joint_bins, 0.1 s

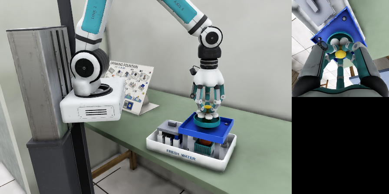R joints 8 11 123 -1 45 26, 484 -64 188, 1 -2 -100, 83 -56 2, 25, tips 0 -19 144, 19 -6 145, 13 17 145, -12 17 145, -19 -6 145. Torso joints 688. Base. Camera 253 -804 506, 1 94 -34, 100 -2 -4

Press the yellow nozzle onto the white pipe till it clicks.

128 128 128 128 128 128 16 128 128 128 128 128 128 128 128 128 128 128 128 128 128 128 128 128 128 128
